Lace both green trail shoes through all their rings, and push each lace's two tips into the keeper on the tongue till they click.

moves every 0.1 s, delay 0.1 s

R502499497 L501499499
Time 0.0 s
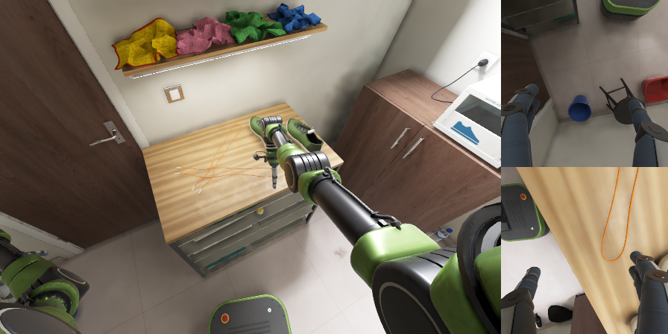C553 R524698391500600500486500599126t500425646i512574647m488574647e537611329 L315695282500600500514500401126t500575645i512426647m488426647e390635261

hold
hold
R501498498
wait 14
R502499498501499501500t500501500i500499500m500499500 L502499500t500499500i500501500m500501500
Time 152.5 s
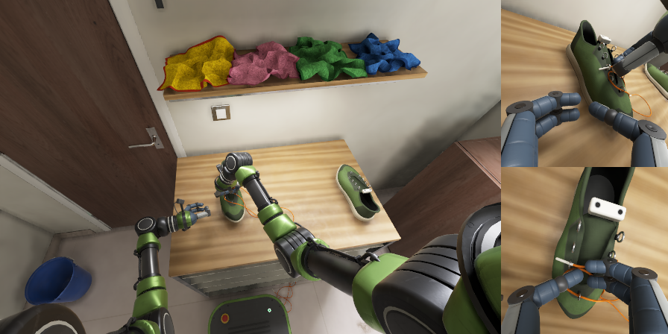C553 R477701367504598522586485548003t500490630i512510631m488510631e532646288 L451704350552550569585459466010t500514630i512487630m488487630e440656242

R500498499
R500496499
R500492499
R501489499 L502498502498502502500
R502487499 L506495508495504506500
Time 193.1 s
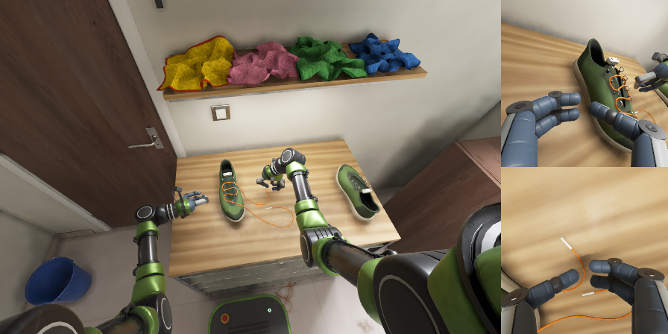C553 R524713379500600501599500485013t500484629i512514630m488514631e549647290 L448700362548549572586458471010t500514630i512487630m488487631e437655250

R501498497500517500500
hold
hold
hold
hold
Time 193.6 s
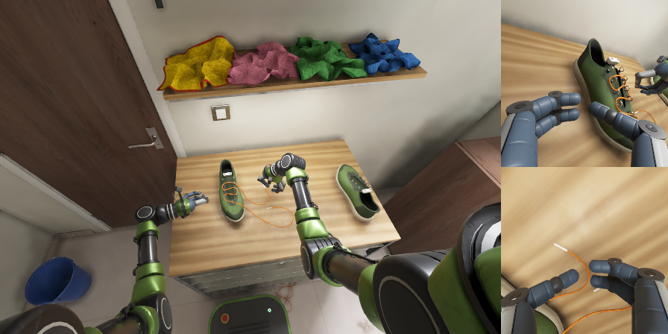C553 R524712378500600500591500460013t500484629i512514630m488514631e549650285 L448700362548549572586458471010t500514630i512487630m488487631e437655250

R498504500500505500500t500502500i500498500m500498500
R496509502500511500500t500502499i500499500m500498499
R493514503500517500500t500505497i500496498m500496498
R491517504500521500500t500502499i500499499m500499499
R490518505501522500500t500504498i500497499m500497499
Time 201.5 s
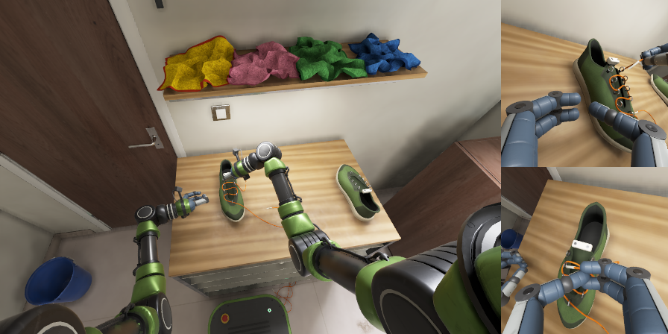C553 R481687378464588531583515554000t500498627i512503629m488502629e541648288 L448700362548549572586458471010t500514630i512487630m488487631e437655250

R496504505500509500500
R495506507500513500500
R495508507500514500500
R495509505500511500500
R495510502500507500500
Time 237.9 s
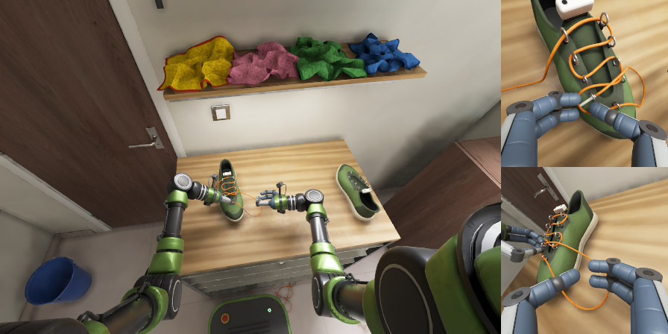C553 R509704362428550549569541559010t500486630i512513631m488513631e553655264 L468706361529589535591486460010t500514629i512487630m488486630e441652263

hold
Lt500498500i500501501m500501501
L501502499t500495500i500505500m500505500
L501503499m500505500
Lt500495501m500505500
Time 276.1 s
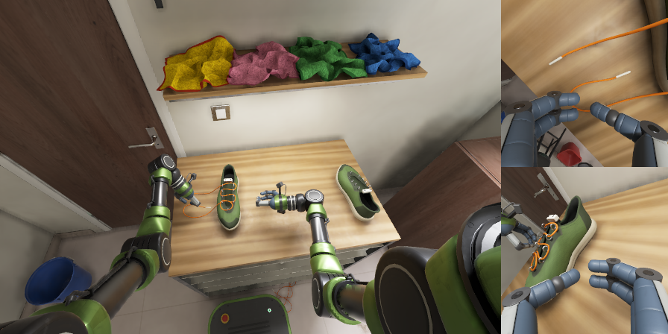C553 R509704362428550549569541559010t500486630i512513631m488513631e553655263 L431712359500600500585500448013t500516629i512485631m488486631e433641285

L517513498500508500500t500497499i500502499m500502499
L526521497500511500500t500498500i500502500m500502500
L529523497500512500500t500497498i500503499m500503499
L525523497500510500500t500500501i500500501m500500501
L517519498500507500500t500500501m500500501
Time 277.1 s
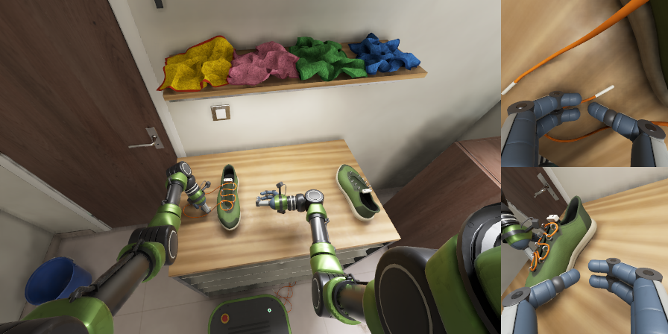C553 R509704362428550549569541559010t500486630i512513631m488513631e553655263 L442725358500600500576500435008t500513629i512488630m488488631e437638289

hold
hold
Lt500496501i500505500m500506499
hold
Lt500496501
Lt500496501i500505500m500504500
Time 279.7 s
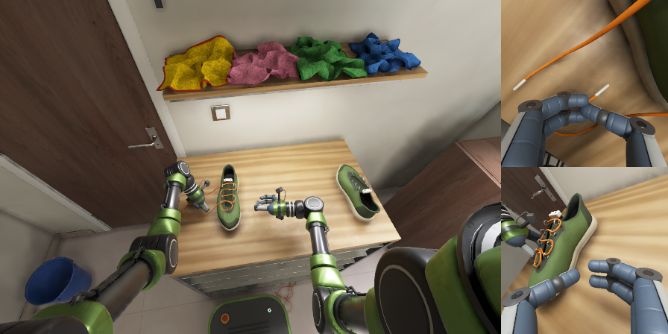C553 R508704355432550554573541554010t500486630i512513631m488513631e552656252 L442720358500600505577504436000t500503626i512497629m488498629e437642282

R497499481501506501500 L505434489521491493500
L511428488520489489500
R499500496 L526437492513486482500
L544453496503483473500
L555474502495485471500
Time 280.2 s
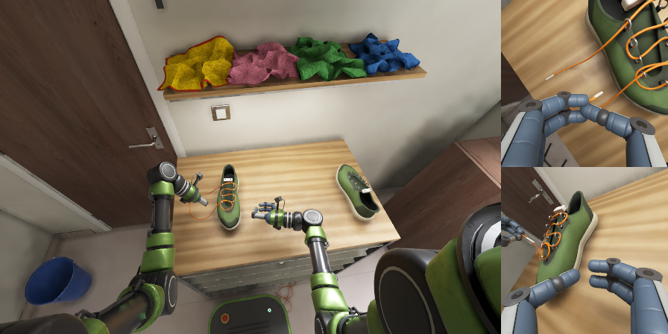C553 R507704349437549559577541548010t500486630i512513631m488513631e552656243 L445695356508595531585510449000t500503626i512497629m488498629e439652263

L557491506491489475500
R500499499 L550502508490494483500
L542507508491497490500
L529506506494499495500
L516504503
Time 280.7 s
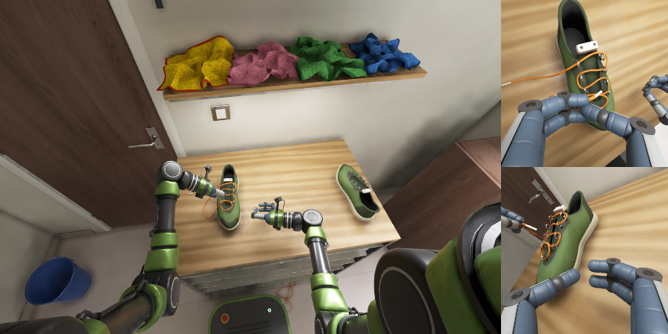C553 R507704348437549559577542548010t500486630i512513631m488513631e552656242 L466690358532591525590479463000t500503626i512497629m488498629e440651265

hold
L502500499500501499500
hold
hold
L500499499500500500500
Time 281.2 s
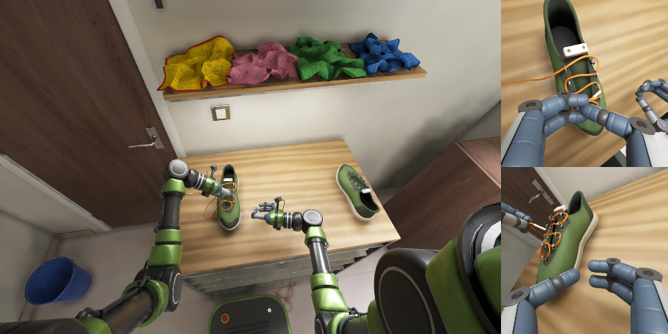C553 R507704348437549559577542548010t500486630i512513631m488513631e552656242 L471691359534591522590476463000t500503626i512497629m488498629e441650267

hold
hold
hold
L497502501
L494505503
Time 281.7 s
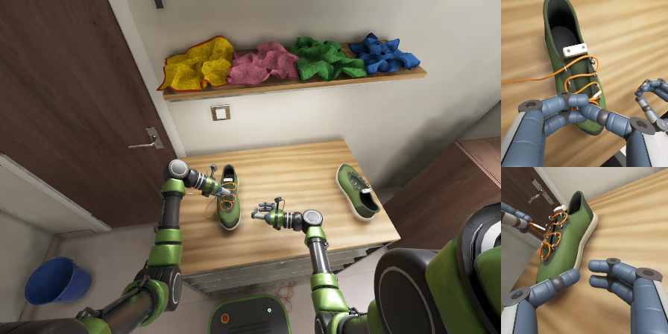C553 R507704348436549559577542548010t500486630i512513631m488513631e552656242 L471691359534591522590476463000t500503626i512497629m488498629e441650267

L495509503
L498511502
L502511500
L505509499
hold
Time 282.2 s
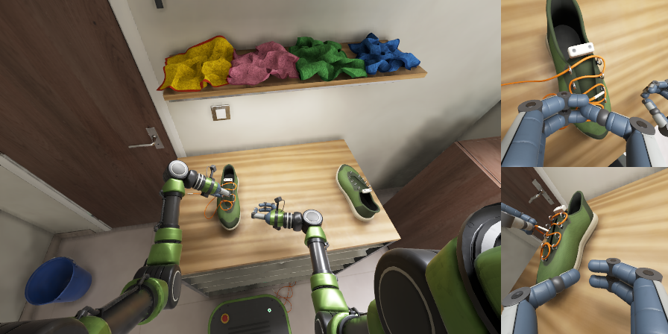C553 R507704348437549559577542548010t500486630i512513631m488513631e552656242 L470694360534591522590476463000t500503626i512497629m488498629e441650268

L503502499
hold
hold
hold
L502502498
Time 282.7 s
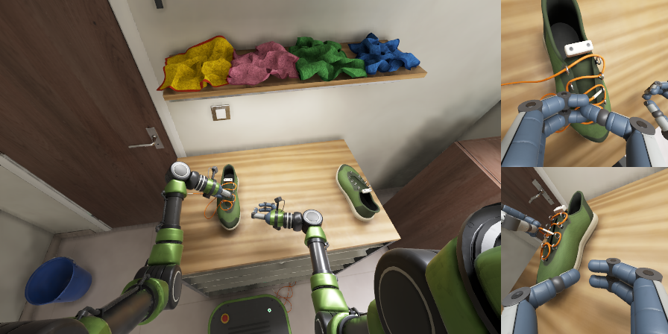C553 R507704348436549559577542548010t500486630i512513631m488513631e552656242 L471696360534591522590476463000t500503626i512497629m488498629e441650268

L504504498
L505505498
L505504498
L505504499
L505504499
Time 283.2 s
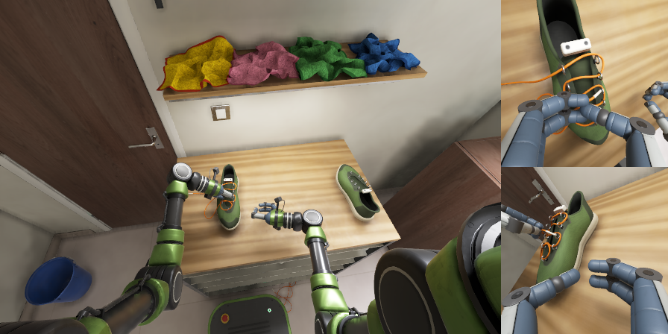C553 R507704348437549559577542548010t500486630i512513631m488513631e552656242 L472697360534591522590476463000t500503626i512497629m488498629e441650267

hold
L502501499
hold
hold
hold
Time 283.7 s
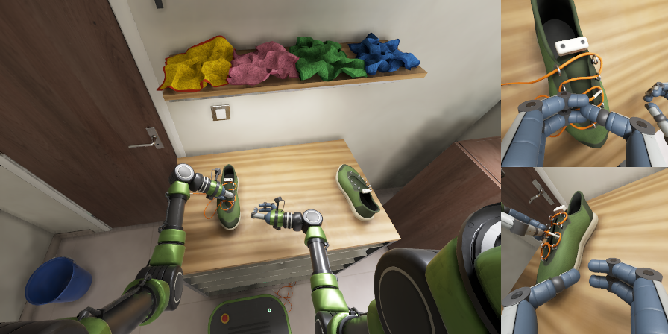C553 R507704348437549559577542548010t500486630i512513631m488513631e552656242 L473699360534591522590476463000t500503626i512497629m488498629e442650267

L502500499500500502500
L502500499500499503500
L503500499500499505500
L502500499500500507500
L502500499500500508500
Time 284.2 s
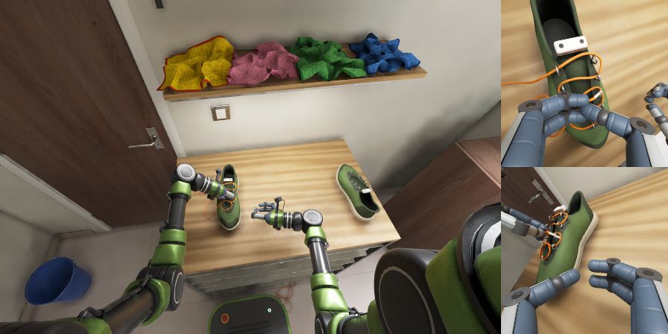C553 R507704348437549559577542548010t500486630i512513631m488513631e552656242 L474699360531592522591478464000t500503626i512497629m488498629e442650267

L502500500500500509500
L502501499500500509500
L502500499500500509500
L502500499500500509500
L503500499500500509500
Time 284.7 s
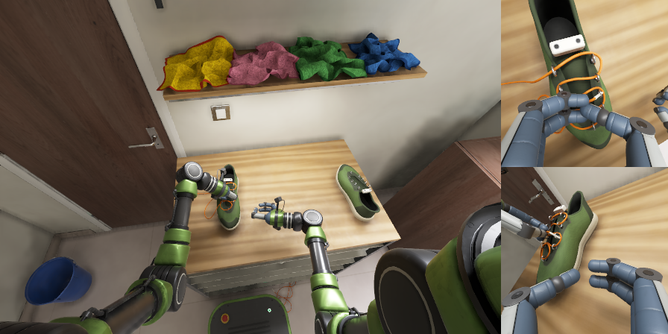C553 R507704348437549559577542548010t500486630i512513631m488513631e552656242 L474699360520595522593489464000t500503626i512497629m488498629e444650267

L503501499500500509500
L503501499499500509500
L504501500499500509500
L504501500500500509500
L505501499500500509500
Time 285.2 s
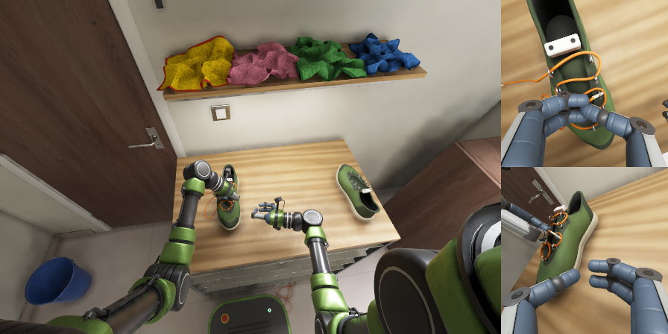C553 R507704348437549559577542548010t500486630i512513631m488513631e552656242 L475700360508597521593501464000t500503626i512497629m488498629e446650268

L505501499500500509500
L505502499500500509500
L505502500500500508500
L504501499500500506500
hold
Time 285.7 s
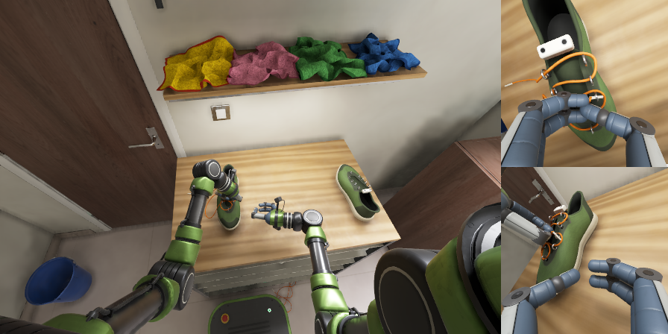C553 R507704348437549559577542548010t500486630i512513631m488513631e552656242 L477701360495598521592512464000t500503626i512497629m488498629e449649269

L501500499
hold
hold
L501500499
L502501499
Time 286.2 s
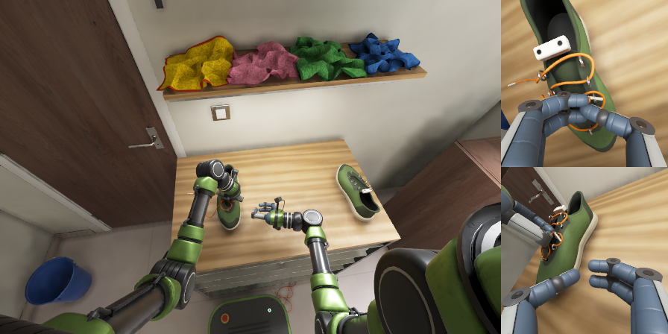C553 R507704348437549559577542548010t500486630i512513631m488513631e552656242 L477701360493597521592515464000t500503626i512497629m488498629e449649270

L502500499
L502499499
hold
hold
hold
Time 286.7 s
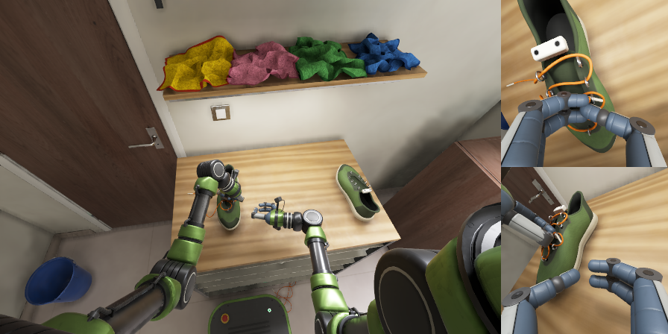C553 R507704348436549559577542548010t500486630i512513631m488513631e551656242 L478702360493597521592515464000t500503626i512497629m488498629e449649270

L500498499m500506497
L499498499t500496498i500504498m500503499
L499498498t500503501i500498500m500497501
L498497498t500507503i500494502m500493502
L498494497t500508503i500493501m500493501
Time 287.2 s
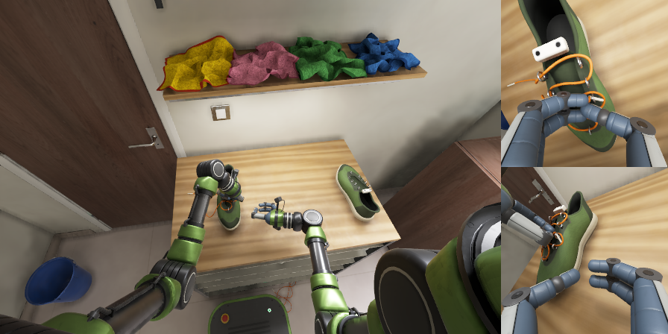C553 R507704348436549559577542548010t500486630i512513631m488513631e551656242 L478701360493597521592515464000t500505627i512495629m488496630e449649270

L498490497t500507503i500495501
L495487497t500503501i500498500
L491486498
L480487498
L470490498
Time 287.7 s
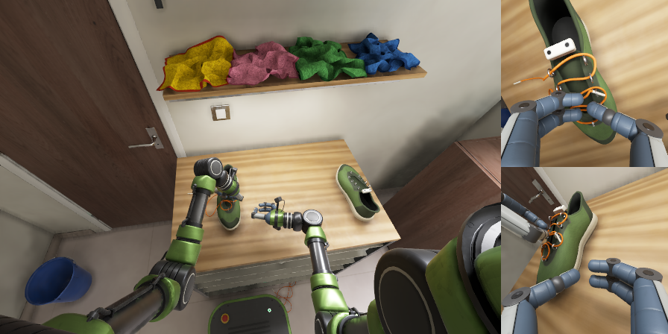C553 R507704348436549559577542548010t500486630i512513631m488513631e551656242 L476697359493597521592515464004t500512630i512490630m488490630e449649269

L461492498t500499500
L458493499
L460493499
R499499499499501499500 L466494499
R495497502496502497500 L477496498
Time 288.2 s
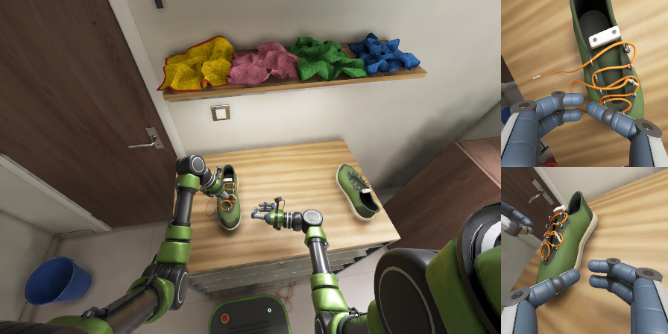C553 R507704348437549559577542548010t500486630i512513631m488513631e552656242 L461694359493597521592515464004t500511630i512490630m488490630e445650268

R489495504491503493500
R482491508485505489500
R476487512480508485500
R471484515478510482500
R468483516477512481500
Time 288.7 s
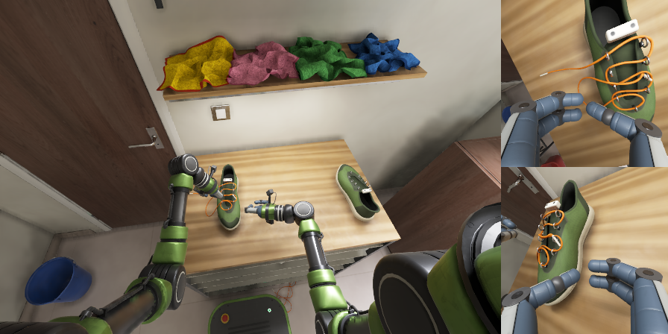C553 R501702352448567553585538536010t500486630i512513631m488513631e552656243 L456693359493597521592515464003t500511630i512490630m488490630e443650268

R467483516477512481500
R466485514479513482500
R468491510485510486500
R472496505491507491500 L500499499
R481500501
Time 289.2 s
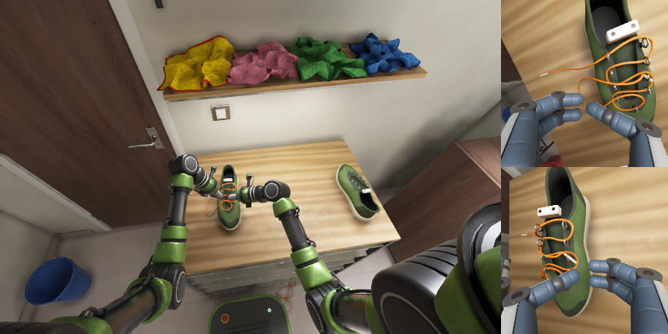C553 R488697357474590536597522513010t500486630i512513631m488513631e550656257 L457693359493597521592515464003t500511630i512490630m488490630e443650268

hold
Lt500501500
Lt500503500
hold
Rt500498500
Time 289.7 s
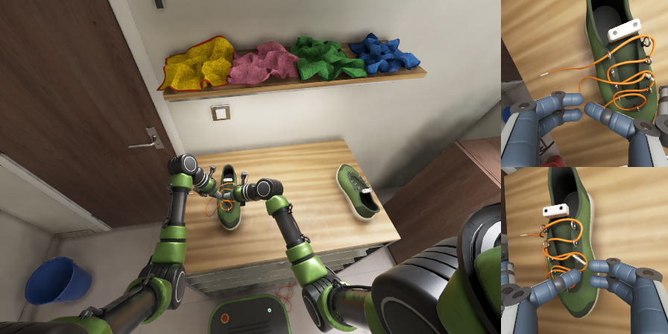C553 R485697357476591535597521511009t500487629i512513631m488513631e548655260 L456693359493597521592515464001t500509629i512490630m488490630e443650268

R499500499500497498500 L499498499502500498500t500508501i500497500m500497500
R499500499501491496500 L492498498505499493500t500509501
R500499499503482493500 L481498496511499485500t500509501
R501499499505474491500 L469498495516498477500
R502498498506467490500 L464502492521498469500t500499500
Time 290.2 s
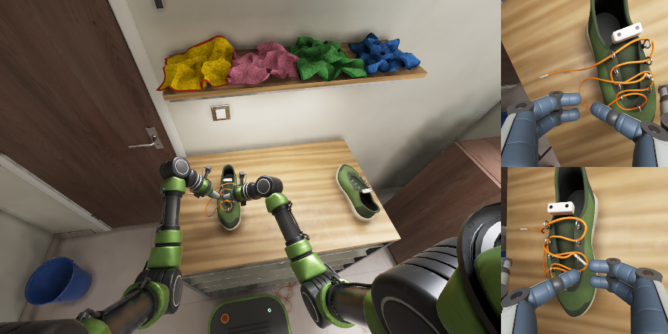C553 R485697357476591534596517523011t500485629i512513631m488513631e547655262 L453693359503596528593508465013t500517630i512487630m488487631e441651265

R502498498507464489500t500501500 L467507489525498463500t500497500
R502498499507463489500 L477514485526498461500
R502498499507462489500 L490520482526498462500t500498500
R503498499508462490500 L500521482522498466500
R503498498509462491500 L505519485518499473500
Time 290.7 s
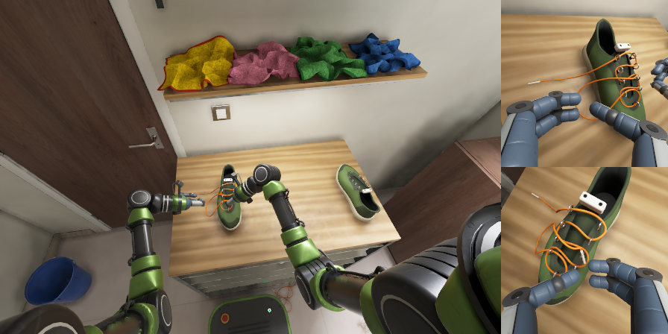C553 R486697357474592530574499567010t500486629i512513631m488513631e545654271 L444698355545569556589472463010t500515630i512487630m488487631e437654252

R503499498511463491500 L505513489512499481500
R503499498513463492500
R503498498515464492500 L501503496503500495500
R503499497518465492500
R503499497520466492500 L501500499
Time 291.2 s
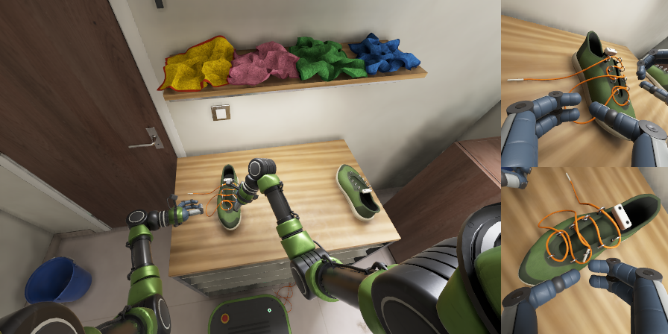C553 R487697357469590532529478593010t500486629i512513631m488513631e542652276 L446701351558550565581459459010t500514630i512487630m488487631e436655249

R503499497521467492500
R503499497521468491500
R502499498520468490500 L501499499
R502499498518468488500
R502499499516468487500
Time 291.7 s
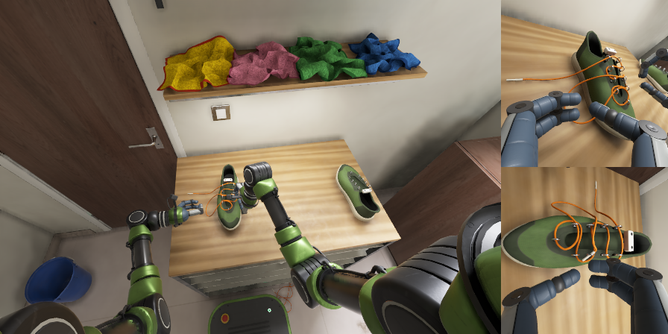C553 R487697357463583541483451585010t500486629i512513631m488513631e542653272 L446702352558550565581458459010t500514630i512487630m488487631e436655249

R502499499514469485500
R502500499512469485500
R501500499510469484500
R501499499508469484500
R501499499506469483500
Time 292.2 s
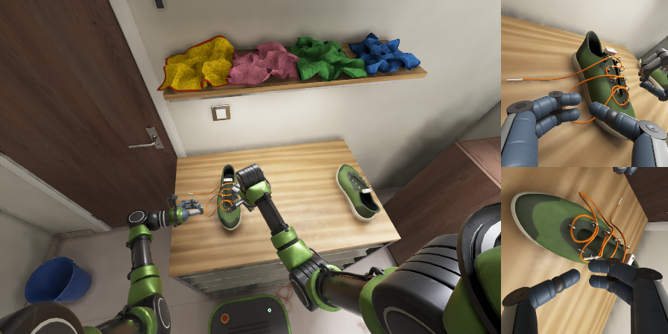C553 R488697357462584539439446558010t500486629i512513631m488513631e541653270 L446702352558550564581458459010t500514630i512487630m488487631e436655249

R501500500504470483500
R501500500503470484500
R501500500504470485500
R502500500505469487500
R502500499506469489500
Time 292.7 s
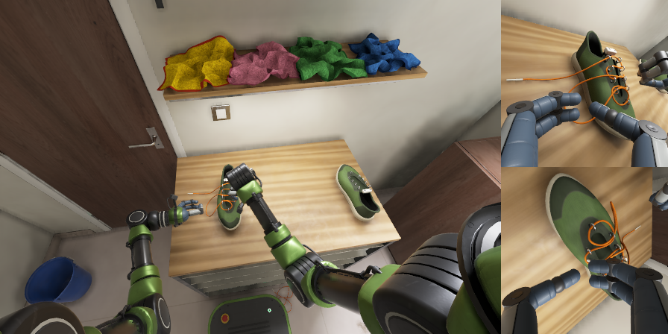C553 R488697357467590529411460522010t500486629i512513631m488513631e538652273 L446702352558550564581458459010t500514630i512487630m488487631e436655249

R502501499508469491500
R502501499509469492500
R502501499510469493500
R502501499510470494500
R501501499511470495500
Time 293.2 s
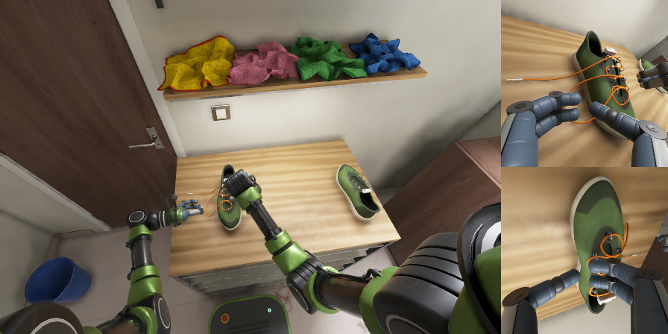C553 R489697357466591524407472477010t500486629i512513631m488513631e539653269 L446702352558550564581458459010t500514630i512487630m488487631e436655249

R501501499511471495500
R501501499512471495500
R502501499512471495500
R502501500512471495500
R502502499512472495500
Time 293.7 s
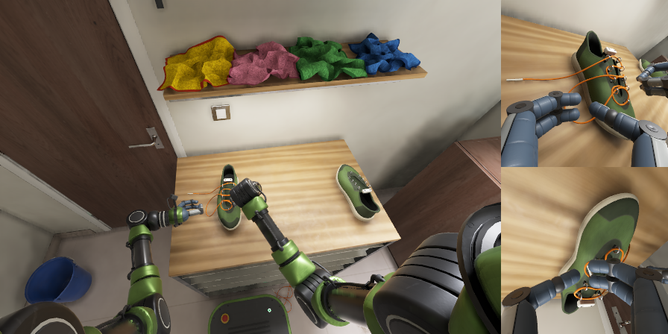C553 R489698357463590523423485438010t500486629i512513631m488513631e544655263 L446702352558550564581458459010t500514630i512487630m488487631e436655249

R501502500512472496500
R501502499513472496500
R502501500513472495500
R502501499513472495500
R502501499513472495500
